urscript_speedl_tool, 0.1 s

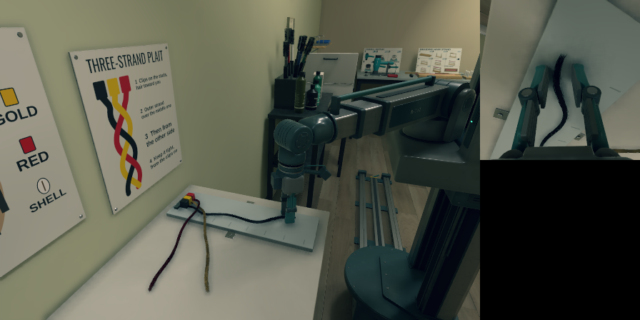R 122 462 614, 0 100 0, 14 0 -99, 27. Base. Camera 1271, -1 43 90, 100 2 0

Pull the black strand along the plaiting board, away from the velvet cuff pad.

speedl(in_tool([0.002, -0.003, -0.002, 0.00, 0.00, 0.00]), a=5)
rq_move(252)
set_base([0.000, 0.000, 0.00])
